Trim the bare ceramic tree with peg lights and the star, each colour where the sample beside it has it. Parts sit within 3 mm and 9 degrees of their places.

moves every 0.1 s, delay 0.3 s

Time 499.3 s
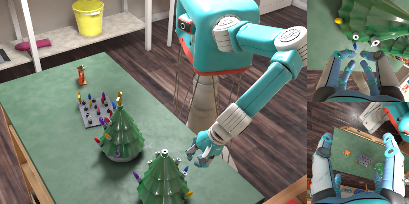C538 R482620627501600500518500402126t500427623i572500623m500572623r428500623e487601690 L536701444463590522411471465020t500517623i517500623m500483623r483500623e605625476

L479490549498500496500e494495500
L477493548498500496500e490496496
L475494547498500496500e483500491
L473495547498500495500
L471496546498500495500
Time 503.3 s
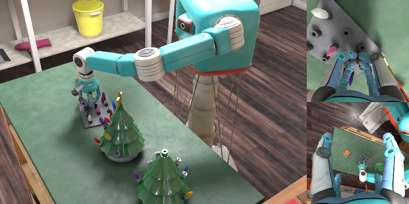C538 R482620627501600500518500402126t500427623i572500623m500572623r428500623e487601690 L440733549500600501405500469009t500510624i511500624m500488624r488500624e502663512

L501489500t500488493i483500490m500517490r517500490
L501479499r516500490
L502474491499499500500t500489494i485500491
L503472481
L503470469498500499500
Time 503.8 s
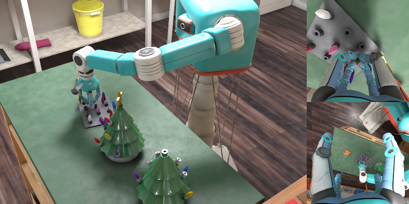C538 R482620627501600500518500402126t500427623i572500623m500572623r428500623e487601690 L440730548500600501405500469007t500509623i510500623m500489623r490500623e502662512

L504469460498500497500
L505469457497500497500
L506471456497500497500
L507472455496500497500
L508472454496500496500
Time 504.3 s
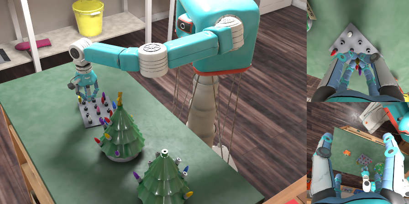C538 R482620627501600500518500402126t500427623i572500623m500572623r428500623e487601690 L441715533502600498405502468007t500509623i510500623m500489623r490500623e505654504

L509473455495500495500
L510474455494500495500
L512476454494500495500
L515477454494500495500
L518479455494500495500
